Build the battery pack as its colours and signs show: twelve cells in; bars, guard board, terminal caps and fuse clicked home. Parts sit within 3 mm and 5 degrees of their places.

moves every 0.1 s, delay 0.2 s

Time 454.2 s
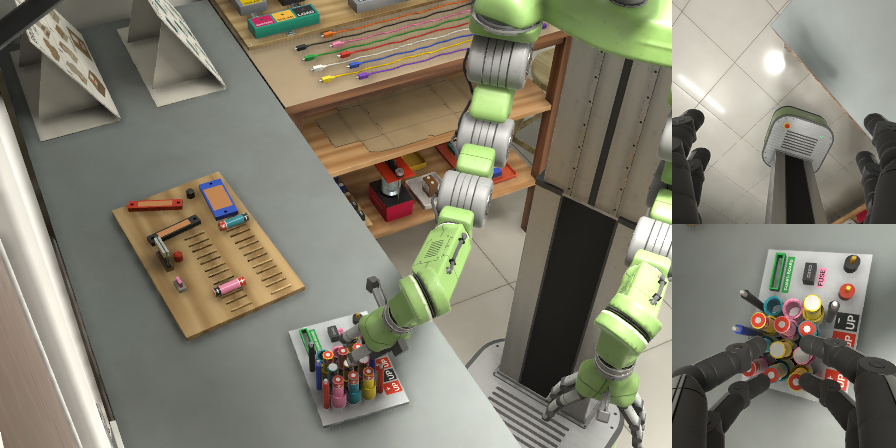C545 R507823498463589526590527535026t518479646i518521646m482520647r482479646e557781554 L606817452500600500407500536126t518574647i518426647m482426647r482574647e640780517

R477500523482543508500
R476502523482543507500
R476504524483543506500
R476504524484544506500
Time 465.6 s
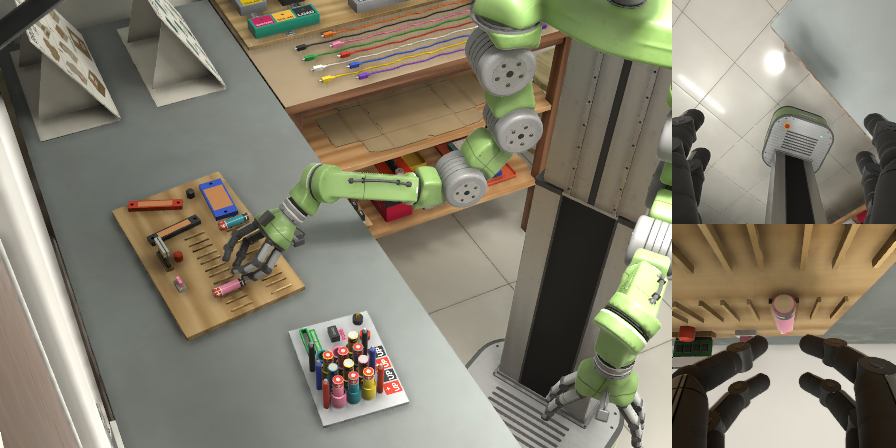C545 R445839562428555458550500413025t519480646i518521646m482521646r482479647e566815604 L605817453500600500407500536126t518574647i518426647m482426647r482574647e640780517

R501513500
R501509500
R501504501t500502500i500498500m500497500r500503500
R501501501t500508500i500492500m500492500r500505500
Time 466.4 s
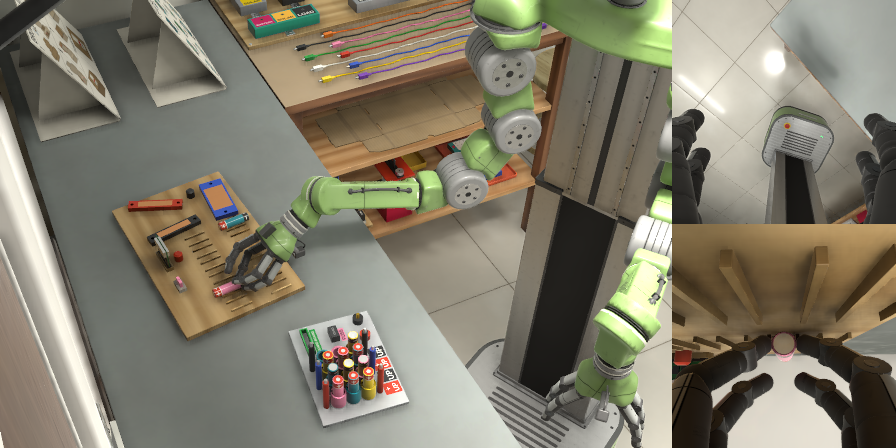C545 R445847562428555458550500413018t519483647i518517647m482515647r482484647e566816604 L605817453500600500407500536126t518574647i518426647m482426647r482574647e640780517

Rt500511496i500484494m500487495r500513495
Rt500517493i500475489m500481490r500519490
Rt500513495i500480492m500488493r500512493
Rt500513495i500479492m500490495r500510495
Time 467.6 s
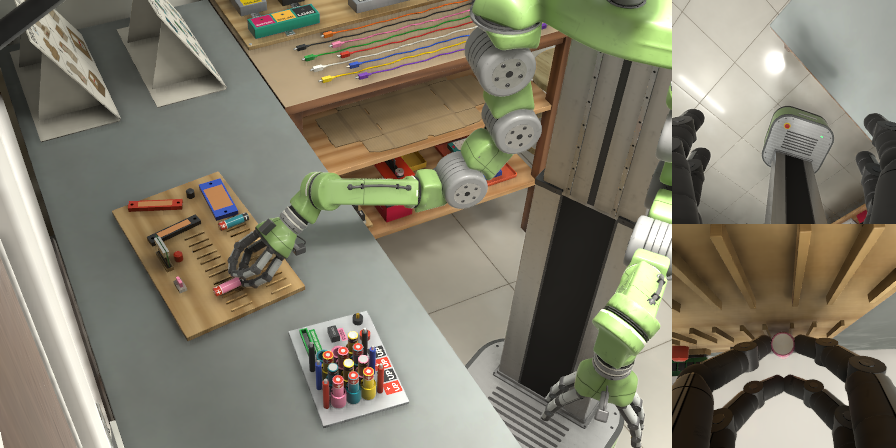C545 R447841560431556454550491414014t519485647i518515647m482505643r482494643e565815604 L605817453500600500407500536126t518574647i518426647m482426647r482574647e640780517

R530477472477501461500t499517492i500476489m500487493r500513493
R531478469480502457500t500518492i500475488m500485492r500515492
R532479467486504454500t500519491i500473486m500483490r500517491
R533480466493505453500t500521490i500470484m500481489r500519489
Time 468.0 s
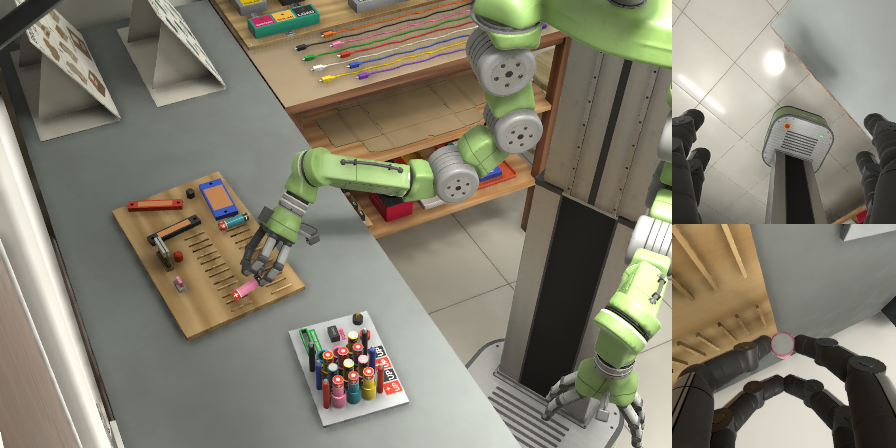C545 R459832549459564435533444424014t518485647i518515647m482505643r482494643e557808603 L605817453500600500407500536126t518574647i518426647m482426647r482574647e640780517

R534480465500507452500
R535480465507508454500
R536481463514510457500t500520490r500519490
R536482462519512460500
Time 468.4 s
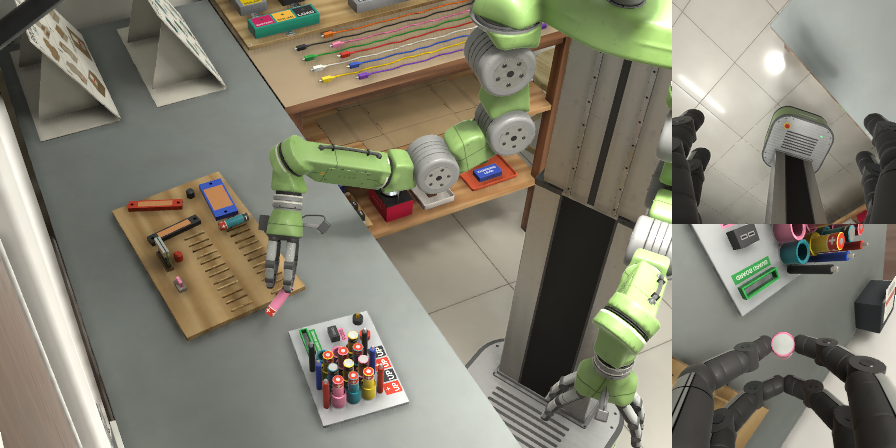C545 R473825535499574432482433428014t518485647i518514647m482504643r482494643e544795596 L605817453500600500407500536126t518574647i518426647m482426647r482574647e640780517

R536483462523514465500
R535486465525514472500
R528489473521511481500
R519492483515507489500
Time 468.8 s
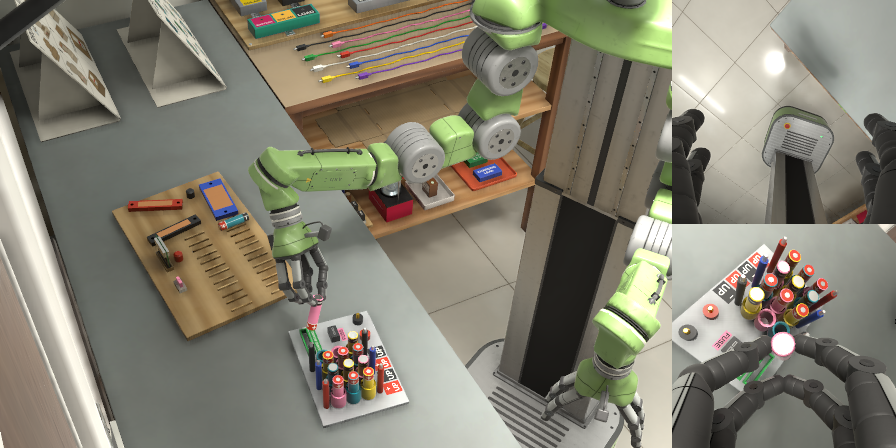C545 R488818520531582452442476422014t519485646i518515647m482505643r482494643e536777583 L605817453500600500407500536126t518574647i518426647m482426647r482574647e640780517

R510495493508504495500
Rt500515494i500477490m500488494r500512494
Rt500509496i500485494m500495498r500505498
hold
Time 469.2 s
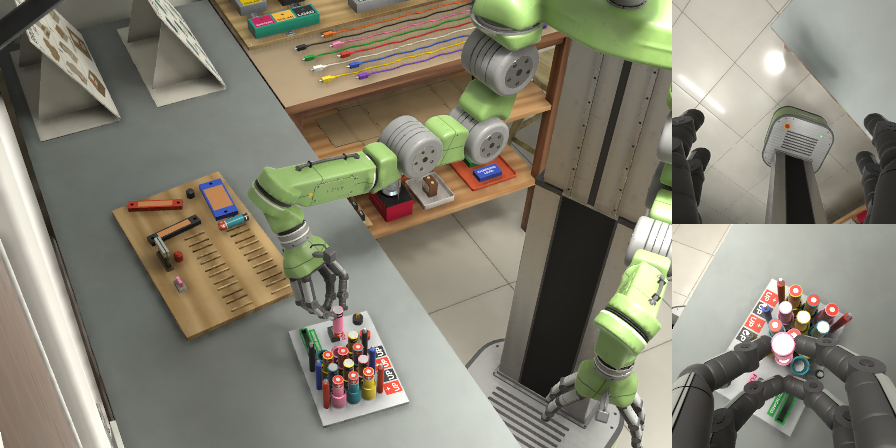C545 R495816513539585465433500426014t519485646i518515647m482505643r482494643e535771578 L605817452500600500407500536126t518574647i518426647m482426647r482574647e640780517

Rt500510496
Rt500511496
R500500500
hold
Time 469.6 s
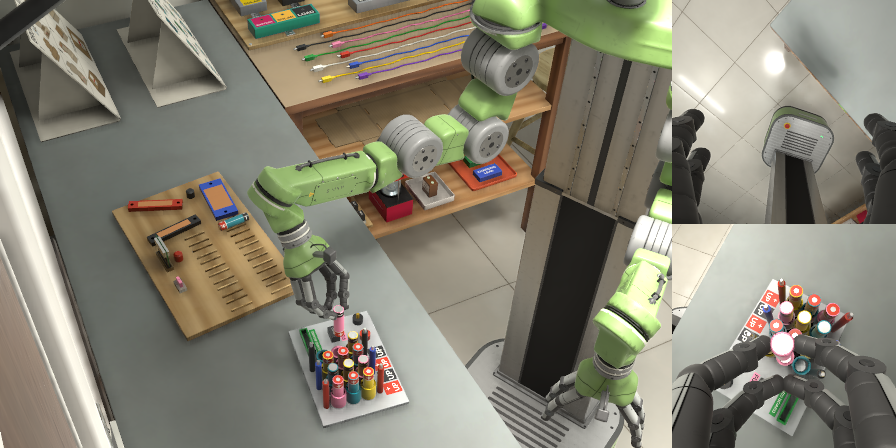C545 R495816513539585465433500426015t519484647i518515647m482505644r482493644e535771578 L605817453500600500407500536126t518574647i518426647m482426647r482574647e640780517

hold
hold
R501504502500501500500
R501510502499503500500
R502519501499504500500
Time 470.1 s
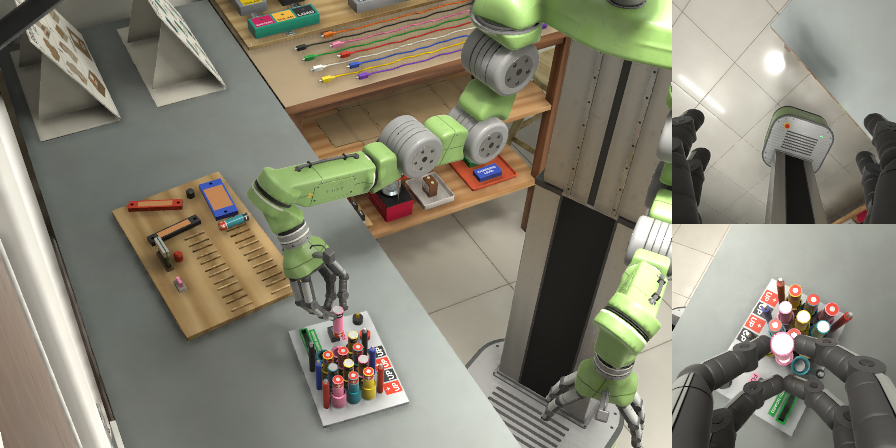C545 R495817513539585465433500426015t519484647i518515647m482505644r482493644e535771578 L605817453500600500407500536126t518574647i518426647m482426647r482574647e640780517

R501525501500503501500
R501526501
R501523501500501500500
R501519500
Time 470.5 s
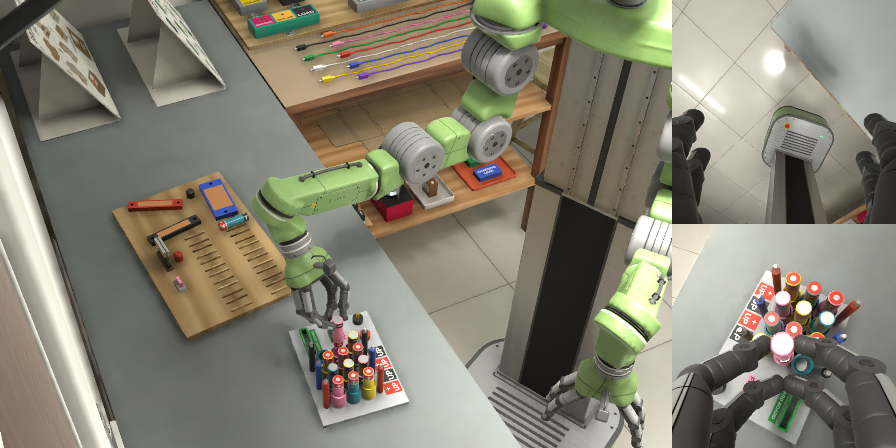C545 R495826514537585463430500429015t519484647i518515647m482505644r482493644e536777579 L605817453500600500407500536126t518574647i518426647m482426647r482574647e640780517

R501516501
R501512501
R501508501
R501503501
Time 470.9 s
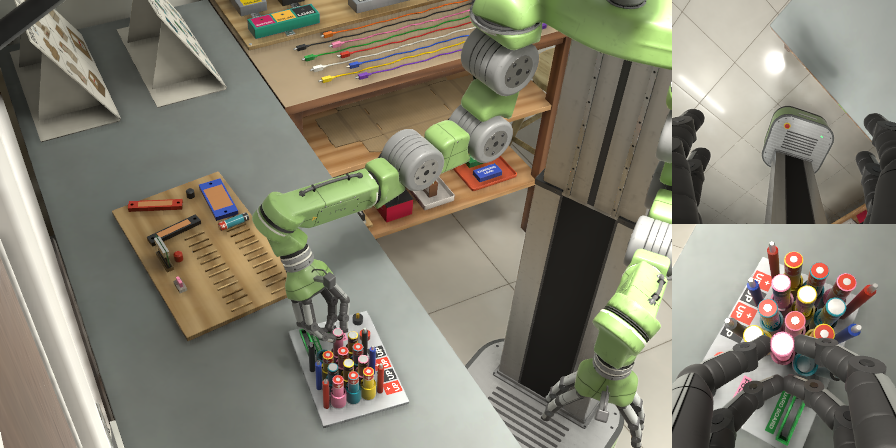C545 R495834513538585463429500429015t519484647i518515647m482505644r482493644e536781579 L605817452500600500407500536126t518574647i518426647m482426647r482574647e640780517

hold
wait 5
R502499501
hold
hold
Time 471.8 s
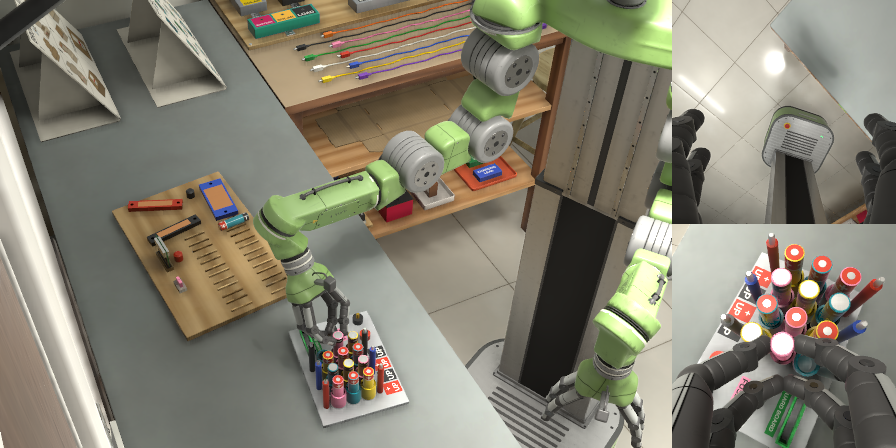C545 R495835514537585462429500429015t519484647i518515647m482505644r482493644e537782579 L605817453500600500407500536126t518574647i518426647m482426647r482574647e640780517

hold
Rt500506498i500492497m500497499r500503499
R501500501t500500499i500499500m500499500r500501500
Rt500499500i500501500m500501500r500499500
Rt500498500i500502500m500502500r500498500
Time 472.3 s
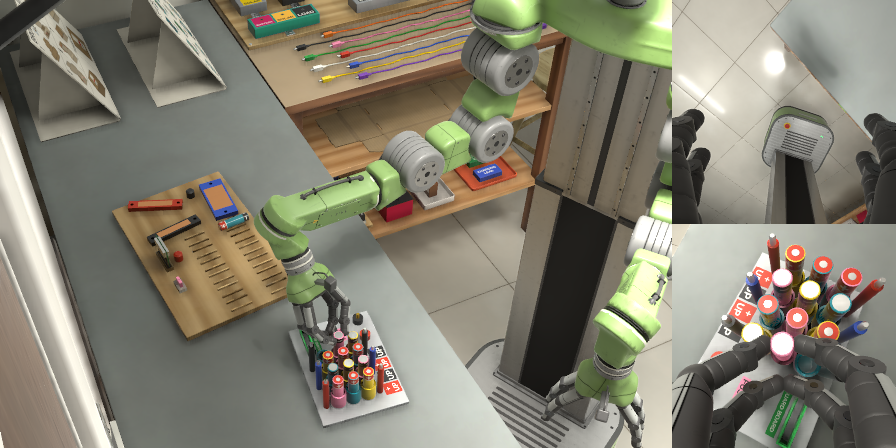C545 R495835514537585462429500429016t519483647i518515647m482506644r482493644e537782580 L605817453500600500407500536126t518574647i518426647m482426647r482574647e640780517

Rt500498500i500502500m500502500r500498500
Rt500498500i500503500m500503500r500497500
Rt500496500i500504500m500510501r500492501
Rt500497500m500511502r500491502
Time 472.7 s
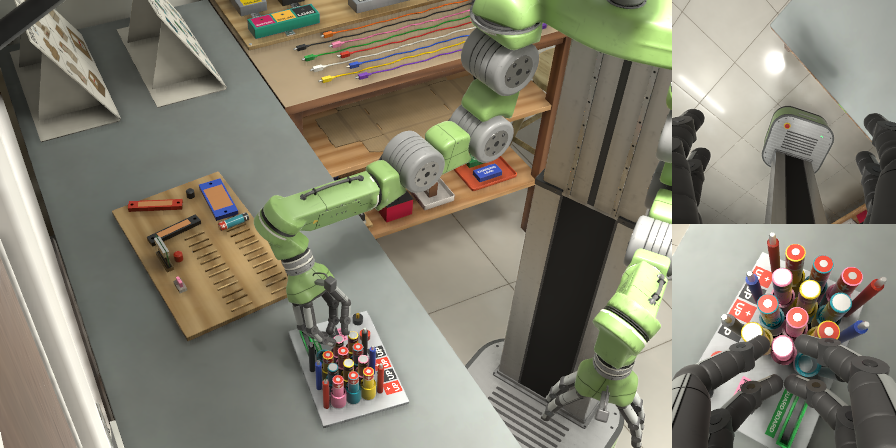C545 R495835514537585462429500429021t519481647i518518647m482508644r482491644e537782580 L605817453500600500407500536126t518574647i518426647m482426647r482574647e640780517

R501494501m500510502r500491502
R500488502500499501500
R498481506499498503500t500501500
R495477513497495507500m500502500
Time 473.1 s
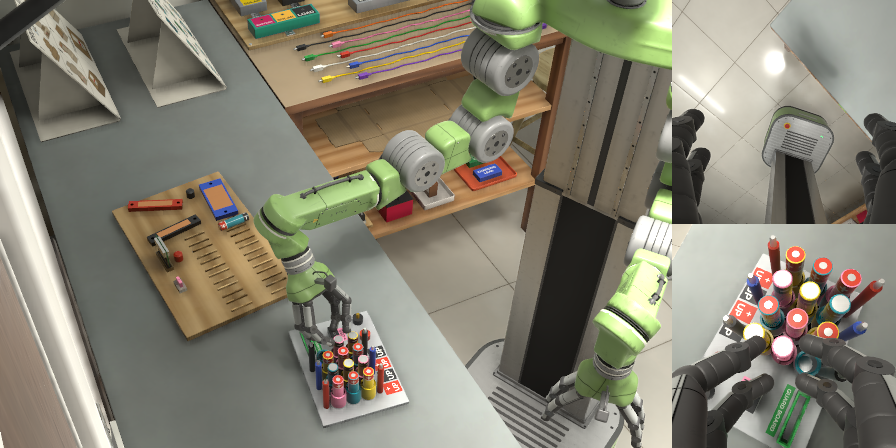C545 R495833514537585463430499429027t519478647i518521647m482519646r482481646e537781580 L605817453500600500407500536126t518574647i518426647m482426647r482574647e640780517

R488481528495490515500r500499500
R481489543494485522500
R476497554494481528500
R473501559494480531500
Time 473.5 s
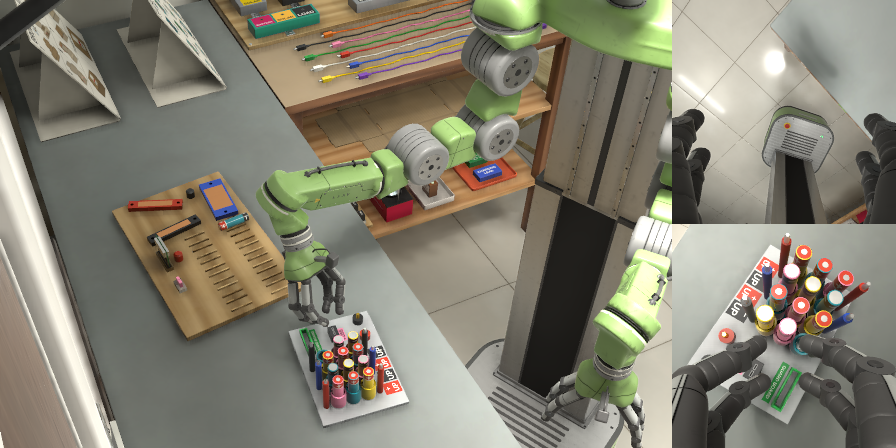C545 R490826524525589461442481421026t519479647i518521647m482521646r482480646e541782586 L605817452500600500407500536126t518574647i518426647m482426647r482574647e640780517

R472504560496480532500
R472505560498480532500
R472507561500481533500
R472508560501482533500
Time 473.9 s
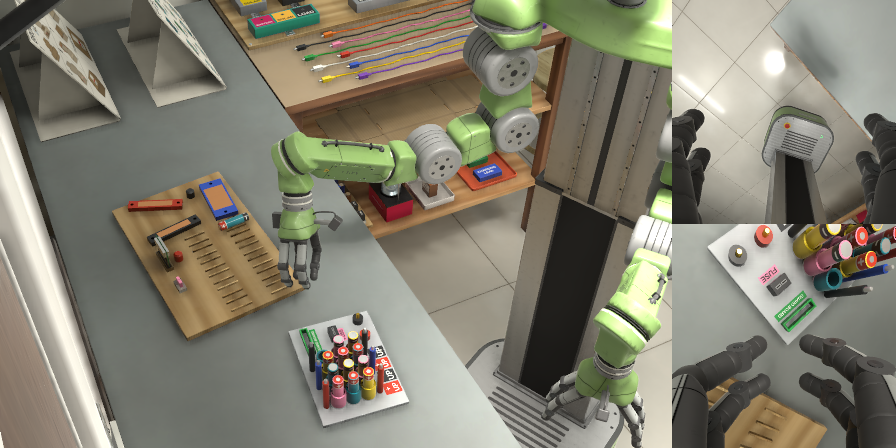C545 R477827549495590457481457412026t519479647i518521647m482521646r482480646e550793598 L605817453500600500407500536126t518574647i518426647m482426647r482574647e640780517

R472508561504484533500
R472508560505486532500
R472510559507488531500
R473510557508489530500
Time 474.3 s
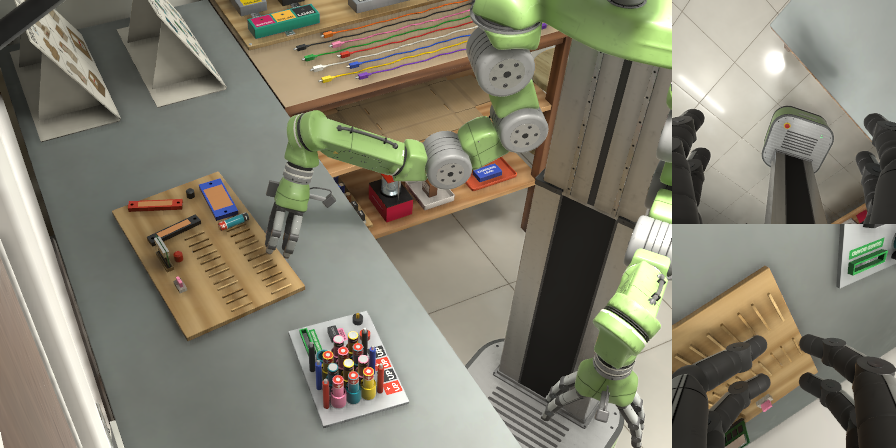C545 R464830573465582455522461411026t519479647i518521647m482521646r482480646e558804605 L605817453500600500407500536126t518574647i518426647m482426647r482574647e640780517

R474510554509491529500
R475511552509493528500
R476512550509496525500
R478511546509497523500
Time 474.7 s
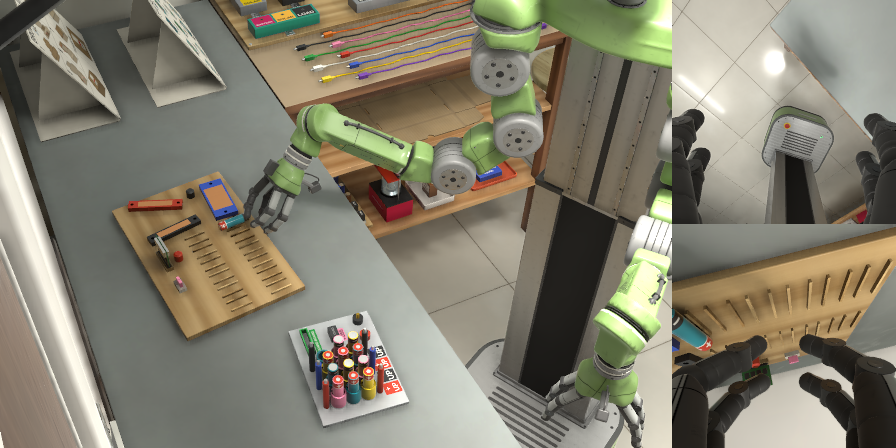C545 R452834596441568457547485413026t519479647i518521647m482521646r482480646e563811609 L605817453500600500407500536126t518574647i518426647m482426647r482574647e640780517

R484508535508499518500
R490505524506500511500
R495502512503500506500
hold
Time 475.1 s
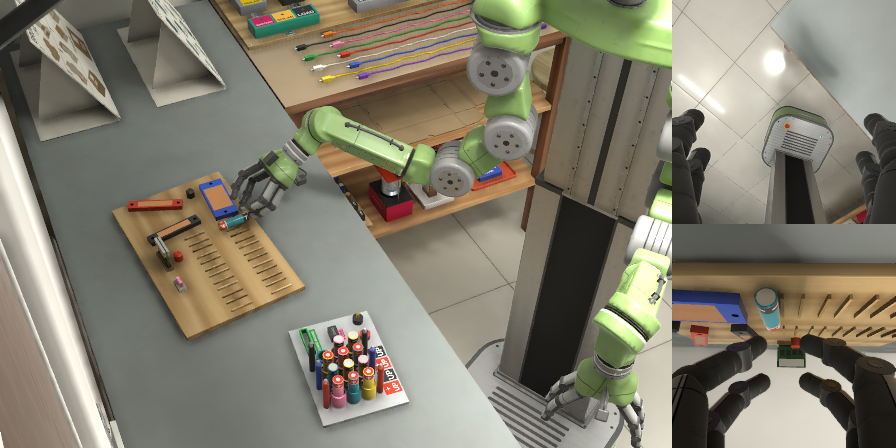C545 R444837611426555461551507414026t519479647i518521647m482521646r482480646e563814611 L605817453500600500407500536126t518574647i518426647m482426647r482574647e640780517

hold
hold
hold
hold
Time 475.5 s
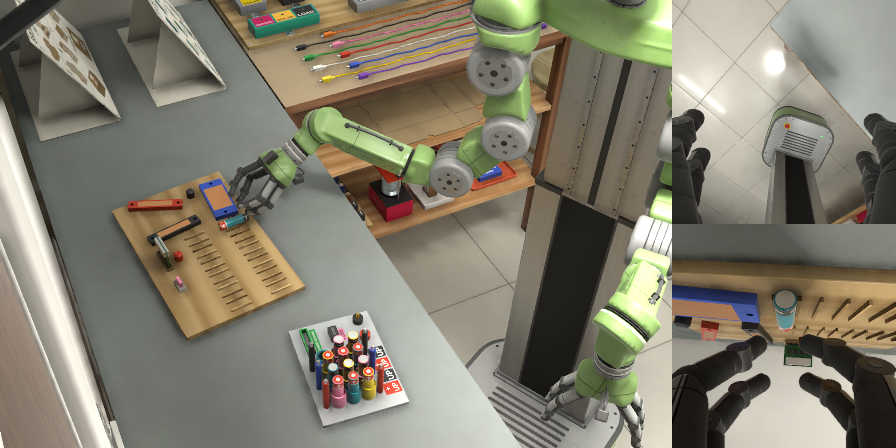C545 R444837612425554462550509414026t519479647i518521647m482521646r482480646e563815612 L605817453500600500407500536126t518574647i518426647m482426647r482574647e640780517

R501503501
R501507501
R501511500
R501515500
R501516501
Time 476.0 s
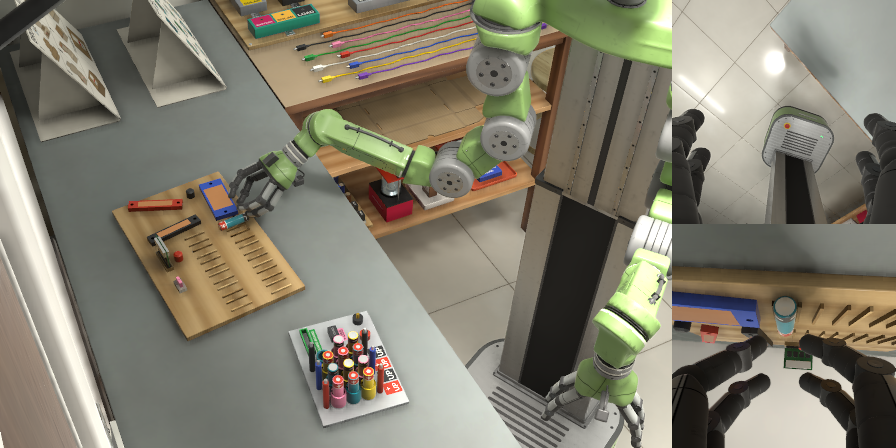C545 R444840612425554462550509414026t519479647i518521647m482521646r482480646e563815612 L605817453500600500407500536126t518574647i518426647m482426647r482574647e640780517

R501514501
R501509501
R501504500t500503499i500496499m500498500r500502500
R501501500t500506499i500494499m500492500r500508500
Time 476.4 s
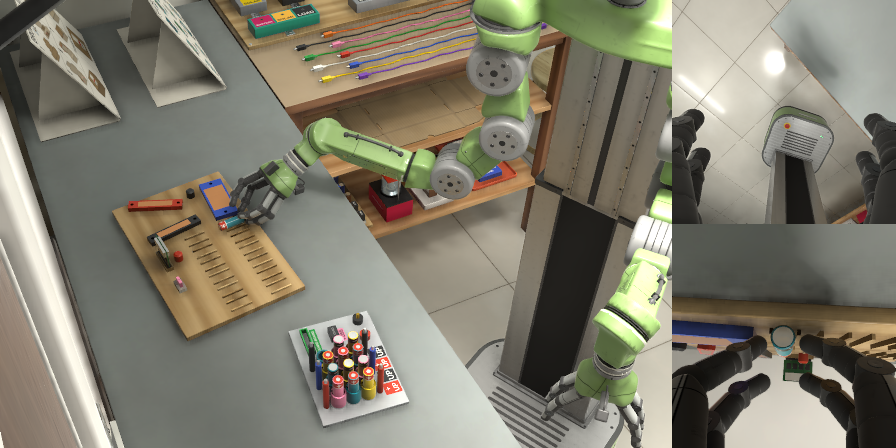C545 R444846612425554462550509414026t519479647i518521647m482521646r482480646e564816611 L605817453500600500407500536126t518574647i518426647m482426647r482574647e640780517

Rt500505500m500490500r500509500e498505501
R501500501t500504500i500495500m500496500r500505500
Rt500499500i500500499m500496500r500504500
Rt500509497i500486495m500488495r500512495
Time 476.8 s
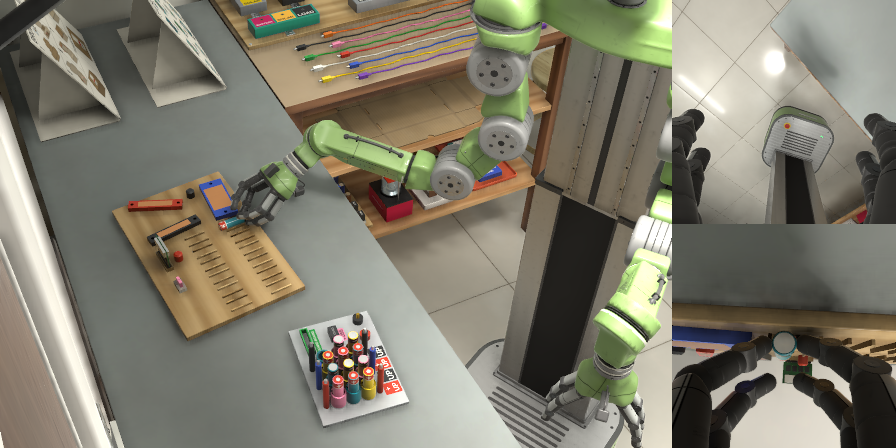C545 R444847612425554462550509414018t519484647i518518647m482513646r482487646e563817611 L605817453500600500407500536126t518574647i518426647m482426647r482574647e640780517

Rt500518491i500472486m500475486r500525486
Rt500526486i500462478m500467478r500533478
Rt500524487m500473482r500527482
Rt500521489i500465481m500476486r500524485
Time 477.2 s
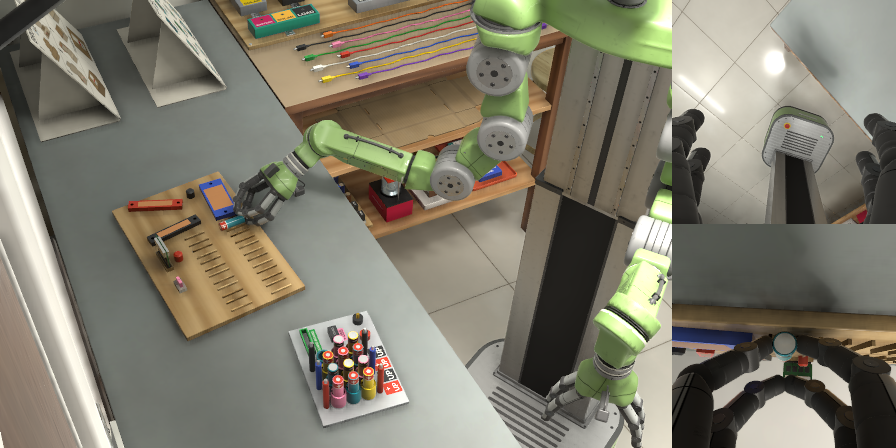C545 R444847612425554462550509414014t519486645i518516646m482505642r482495643e564817611 L605817453500600500407500536126t518574647i518426647m482426647r482574647e640780517

Rt500523488i500462478m500473483r500527483
hold
R501494500
R502488498500500499500
R505481490498500495500t500521490i500466482m500476486r500524486
R510477478496500490500t500515494i500474488m500485492r500516492
